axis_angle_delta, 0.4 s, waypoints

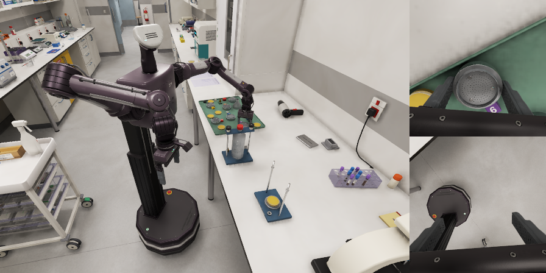R 323 -378 315, 0 0 -100, 0 -100 0, 110. L 487 480 23, 0 0 -100, -100 -2 0, 75. Base. Camera 643 -883 901, -27 76 -59, 95 32 -1

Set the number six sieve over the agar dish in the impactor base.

right position: 0.0 0.0 0.0
left position: 0.0 0.0 0.9; gripper: 6.9
base: 0.0 0.0 0.0
